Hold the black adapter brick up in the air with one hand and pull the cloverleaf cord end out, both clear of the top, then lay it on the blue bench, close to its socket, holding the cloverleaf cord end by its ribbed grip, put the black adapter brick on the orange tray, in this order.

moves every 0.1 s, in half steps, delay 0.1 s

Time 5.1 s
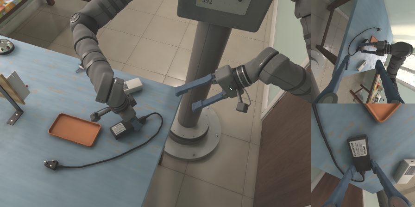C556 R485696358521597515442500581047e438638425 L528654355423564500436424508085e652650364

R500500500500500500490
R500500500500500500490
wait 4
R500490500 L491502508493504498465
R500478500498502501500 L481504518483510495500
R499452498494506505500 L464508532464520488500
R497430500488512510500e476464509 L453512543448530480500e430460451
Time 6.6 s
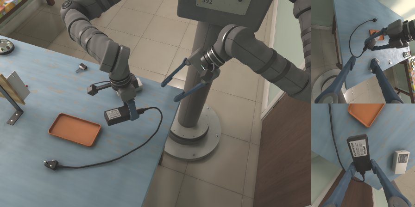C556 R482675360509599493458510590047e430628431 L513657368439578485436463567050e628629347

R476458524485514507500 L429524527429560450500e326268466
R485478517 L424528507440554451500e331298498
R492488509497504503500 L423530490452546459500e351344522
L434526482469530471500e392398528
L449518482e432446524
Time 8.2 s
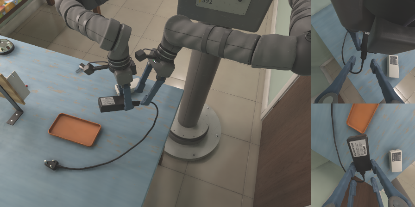C556 R479670363505599486463514592047e427625436 L491667366458586470464514592050e591593347

L480534488500500500500e482506507
L484528490e485498507
L489518493e488498504
L496510495e494498502
hold
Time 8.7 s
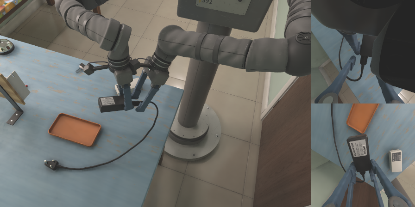C556 R479670363505599486463514592047e427625436 L488673363458586470464514592050e588595348

L500502500500500500460
L500500500500500500460
L500500500500500500460
hold
L500500500500500500463
hold
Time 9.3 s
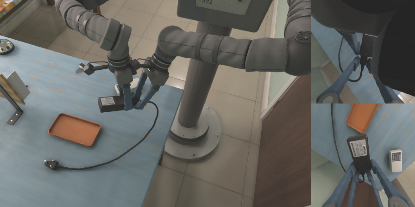C556 R479670363505599486463515592047e427625436 L488674363458586470464514592021e587594348

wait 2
R494498499 L506502501
R490496498 L511502504
R483494495 L517504505
R475492492 L523508507
R468490490 L529510507
R466490489 L533512509
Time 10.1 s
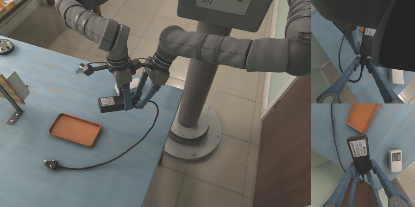C556 R479670363506599487462514592047e427625436 L488673364456585470464514592021e588594347

R481492495498500501500 L521504506
R489496496 L511502504
L505502503
hold
hold
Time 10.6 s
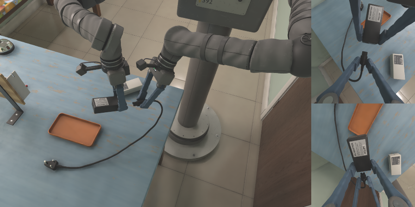C556 R474668361505599486463515592047e426624437 L493675365458586470464514592021e590594347

hold
R493496498 L497510503503498497500
R486492496 L494522505509494492500
R472488491 L489542509520486484500
R464484488 L486560511531476472500
R463484489 L487578513540468463500
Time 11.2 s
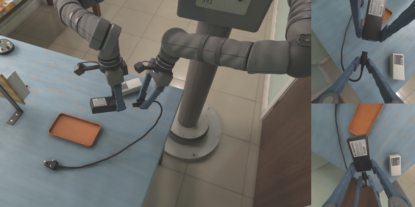C556 R472667360505599486463515592047e425622438 L492679366464590474460510591021e586597348

R470486491 L491586515543464458500
L494580512535472467500
R490494498 L498566510522482477500e461550529
L499552506511490488500
L500538503505496496529
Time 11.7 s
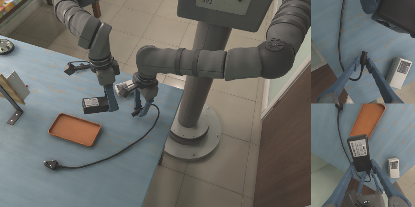C556 R467665359505599486463515592047e424621439 L490693368488599491445500584021e576606354

L501524502
hold
hold
hold
hold
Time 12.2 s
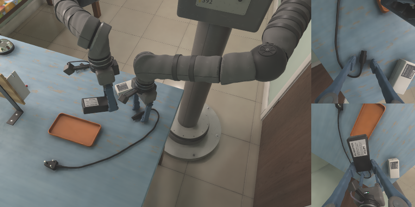C556 R467665358505599486463515592047e424621439 L490698368489599493444500583050e575610355

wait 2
L500486500
R499500498 L502468499500500500540
R491500495500504500500 L503438500497500505500
R477504488502510496500 L507412502494500512500
R453508474504524492500 L513386500489500522500
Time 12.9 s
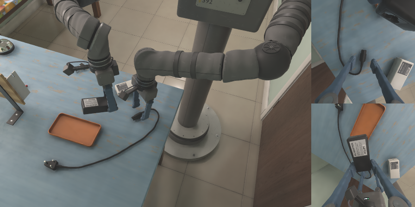C556 R466665358505599486464515592047e424621439 L490693368488599492444500583050e576607355

R430514461506538485500 L520374499487500531500e574436458
R411524451511554478500 L533376494485500533500e590442456
R403534447513568474500 L545390492487500531500
R409560450516574472500 L545416492489500524500
R425582458517572473500 L541442493493500516500
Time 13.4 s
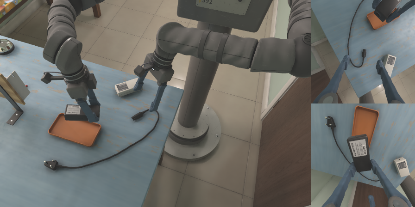C556 R452670349515598490496511599047e426623437 L496669367469593483444496583090e590595347

R447600473515558480500 L525468496
R470604485511540488500 L513484497
R488590494
R496572498502510499500
R499552498
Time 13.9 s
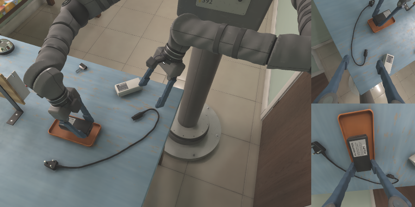C556 R443688345524597493528500596047e430631433 L500664367464591481444496583090e598591344

R500540500
R500524500
hold
hold
hold
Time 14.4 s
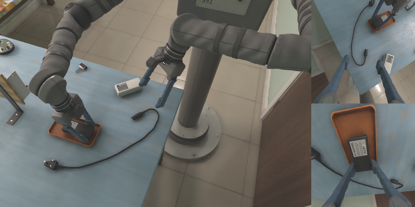C556 R443695345524597492529501596047e432635433 L500664367464591481444496583090e598591344

hold
R500500500500500500510
R500500500500500500508
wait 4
R498494501
R497482500
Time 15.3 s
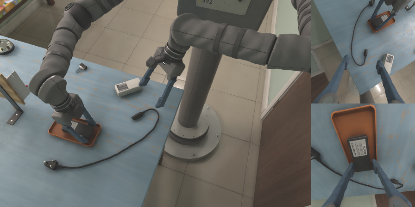C556 R443695345524597492529501596055e432635433 L500664367464591481444496583090e598591344

R494456502
R493428503
R494402512500500500535
R500384523
R510382538e472454525
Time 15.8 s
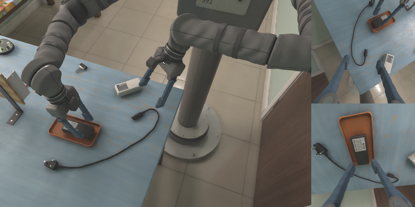C556 R442680346523597492529501596055e428628434 L500664367464591481444496583090e598591344

R521392552
R528412554
R526436548
R519460533
R511480520
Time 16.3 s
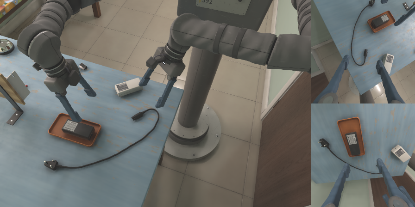C556 R446664355523597491530501596090e424622440 L500664367464591481445495583090e598591344

hold
hold
hold
hold
hold
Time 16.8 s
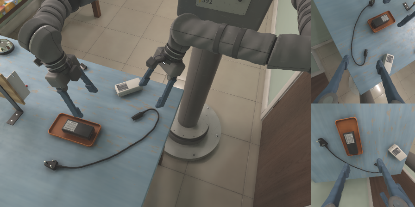C556 R447663356524597492529501596090e424621442 L500664367464591481444496583090e598591344

hold
hold
hold
hold
hold
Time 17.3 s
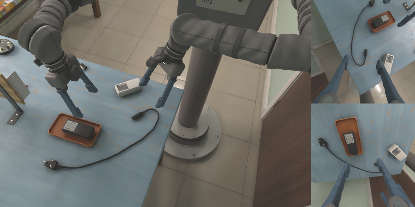C556 R447663356524597492529501596090e423621442 L500664367464591481444496583090e598591344

done
